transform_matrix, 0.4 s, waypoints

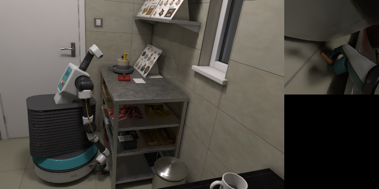R 256 -251 20, 19 -19 -96, 13 98 -16, 18, tips 16 33 124, 23 67 125, 6 65 125, -10 40 61, -21 40 55. Base. Camera -244 -1648 1390, 49 79 -36, 87 -49 8
matrix: -0.973 0.135 0.187 0.256 0.100 0.978 -0.185 -0.251 -0.208 -0.162 -0.965 0.020; gripper: 0.018; thumb: 0.016 0.033 0.124; index: 0.023 0.067 0.125; middle: 0.006 0.065 0.125; ring: -0.010 0.040 0.061; little: -0.021 0.040 0.055
base: 0.000 0.000 0.000

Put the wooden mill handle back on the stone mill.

matrix: -0.974 0.124 0.192 0.254 0.083 0.974 -0.212 -0.257 -0.213 -0.190 -0.958 0.021; gripper: 0.003; thumb: 0.018 0.057 0.114; index: 0.022 0.052 0.121; middle: 0.005 0.053 0.120; ring: -0.010 0.041 0.057; little: -0.021 0.041 0.052
base: 0.001 0.000 0.000
